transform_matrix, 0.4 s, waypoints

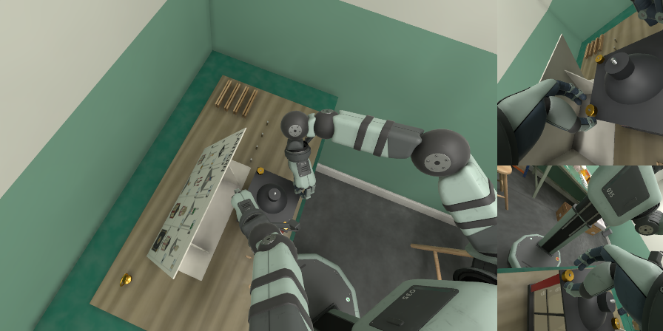R 468 -18 205, -6 1 -100, -98 18 6, 35, tips 12 16 104, 20 63 105, 5 63 106, -8 34 55. L 496 153 203, 7 -1 -100, -99 15 -7, 35, tips 12 -15 104, 20 -63 105, 5 -63 105, -8 -34 55. Base. Camera 388 274 880, 28 -27 -92, -53 -85 8
right matrix: -0.180 -0.982 -0.064 0.468 -0.984 0.179 0.010 -0.018 0.002 0.065 -0.998 0.205; gripper: 0.035; thumb: 0.012 0.016 0.104; index: 0.020 0.063 0.105; middle: 0.005 0.063 0.106; ring: -0.008 0.034 0.055
left matrix: -0.153 -0.986 0.071 0.496 -0.988 0.153 -0.011 0.153 0.000 -0.072 -0.997 0.203; gripper: 0.035; thumb: 0.012 -0.015 0.104; index: 0.020 -0.063 0.105; middle: 0.005 -0.063 0.105; ring: -0.008 -0.034 0.055
base: 0.000 0.000 0.000

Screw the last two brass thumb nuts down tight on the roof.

right matrix: -0.148 -0.987 -0.065 0.467 -0.989 0.148 0.006 -0.020 0.004 0.066 -0.998 0.203; gripper: 0.034; index: 0.020 0.062 0.105; middle: 0.005 0.062 0.106
left matrix: -0.167 -0.984 0.070 0.495 -0.986 0.166 -0.011 0.153 0.000 -0.071 -0.997 0.202; gripper: 0.034; thumb: 0.013 -0.016 0.104; index: 0.020 -0.062 0.105; middle: 0.005 -0.062 0.105; ring: -0.008 -0.034 0.056
